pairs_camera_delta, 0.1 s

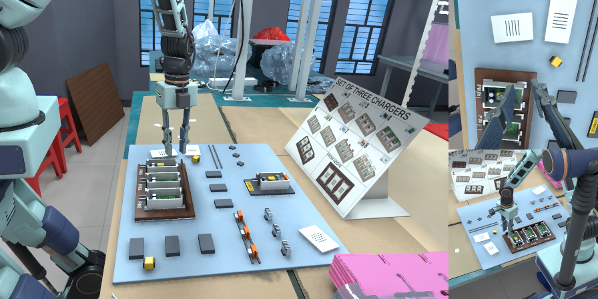R -136 -8 973, -7 91 41, 86 -15 49, 30. Base. Camera 489, 8 -91 -41

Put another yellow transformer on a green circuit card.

position x=+26 y=-9 z=+26 rotation rx=+1.5 ry=-17.6 rz=-8.0 | base forward=+0 left=+0 turn_left=+0.0
